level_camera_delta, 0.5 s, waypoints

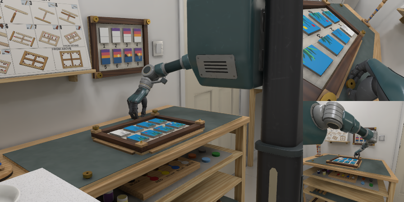R -70 326 1280, 0 100 1, -69 0 -72, 19, tips 15 29 124, 24 63 126, 7 62 125, -10 40 62, -21 39 56. Base. Camera 357, -1 19 98, 100 4 0

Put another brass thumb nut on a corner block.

R501443479500483500485t501508498i498494499m500497499r500501496l500500497 B500500500
